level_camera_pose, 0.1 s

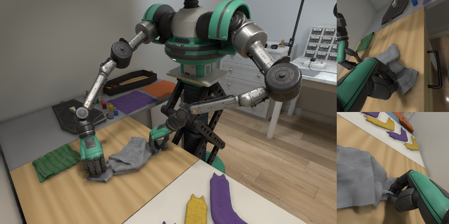R -286 555 545, 2 100 -4, 46 -4 -89, 2, tips 16 41 123, 21 57 125, 4 58 125, -13 54 122, -28 56 110. L -62 555 664, -4 100 0, 98 4 -19, 0, tips 15 -43 122, 21 -57 125, 4 -55 124, -12 -53 122, -28 -55 109. Base. Camera 1330, -2 50 87, 100 5 0
R429639386502600496546496411002t500500500i500500500m500500500r500500500l500500500 L484639416496600500598504481000t500500500i500500500m500500500r500500500l500500500 B500500500

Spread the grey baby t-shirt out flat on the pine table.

R429639386502600496546496411000t501513495i500493498m500496498r500499499 L485639416497600500598503481000t502489496i499507498m500501500r500501500
